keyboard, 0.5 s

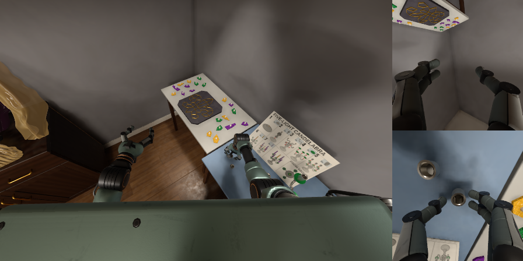R 250 873 345, 0 100 0, -74 0 67, 41, tips 0 -30 146, 12 28 147, -12 28 147. L -252 507 324, 6 25 97, -98 -17 10, 68, tips 0 43 146, 12 -41 147, -12 -42 147. Base. Camera 1683, 0 84 54, 100 0 0

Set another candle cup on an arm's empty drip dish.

R> f13
